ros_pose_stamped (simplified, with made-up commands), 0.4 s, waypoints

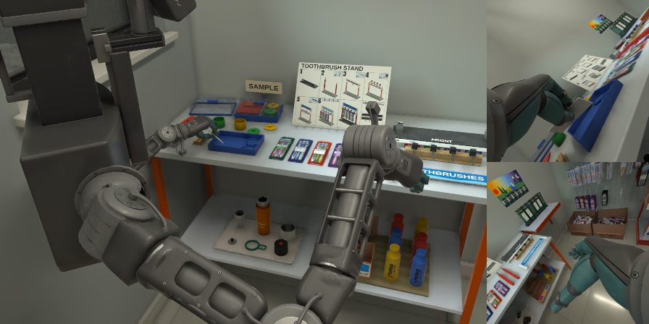R 606 -186 342, 18 74 -65, 86 -44 -27, 96, tips 15 -12 123, 21 106 124, 4 106 125, -13 107 122. L 432 654 80, 60 41 -68, -73 -6 -68, 0, tips 15 -38 124, 24 -52 126, 6 -52 125, -10 -40 60. Base. Camera 59 -882 871, 26 82 -51, 94 -33 -6
right_pose: {position: {x: 0.6063, y: -0.1859, z: 0.3416}, orientation: {x: -0.802, y: -0.424, z: -0.279, w: 0.315}}
right_gripper: {position: 0.0960}
right_thumb: {thumb_x: 0.0149, thumb_y: -0.0120, thumb_z: 0.1231}
right_index: {index_x: 0.0211, index_y: 0.1056, index_z: 0.1242}
right_middle: {middle_x: 0.0039, middle_y: 0.1063, middle_z: 0.1253}
right_ring: {ring_x: -0.0125, ring_y: 0.1067, ring_z: 0.1216}
left_pose: {position: {x: 0.4319, y: 0.6542, z: 0.0804}, orientation: {x: -0.719, y: 0.570, z: -0.116, w: 0.380}}
left_gripper: {position: 0.0000}
left_thumb: {thumb_x: 0.0150, thumb_y: -0.0380, thumb_z: 0.1241}
left_index: {index_x: 0.0238, index_y: -0.0520, index_z: 0.1256}
left_middle: {middle_x: 0.0059, middle_y: -0.0520, middle_z: 0.1251}
left_ring: {ring_x: -0.0098, ring_y: -0.0403, ring_z: 0.0603}
base: {forward: 0.0000, left: 0.0000, turn_left: 0.000}

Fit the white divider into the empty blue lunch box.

right_pose: {position: {x: 0.6061, y: -0.1854, z: 0.3413}, orientation: {x: -0.802, y: -0.424, z: -0.278, w: 0.315}}
left_pose: {position: {x: 0.4599, y: 0.6508, z: 0.0857}, orientation: {x: -0.654, y: 0.676, z: -0.074, w: 0.331}}
left_thumb: {thumb_x: 0.0159, thumb_y: -0.0457, thumb_z: 0.1217}
left_index: {index_x: 0.0226, index_y: -0.0483, index_z: 0.1241}
left_middle: {middle_x: 0.0054, middle_y: -0.0486, middle_z: 0.1232}
left_ring: {ring_x: -0.0098, ring_y: -0.0413, ring_z: 0.0573}
base: {forward: 0.0002, left: 0.0002, turn_left: 0.000}
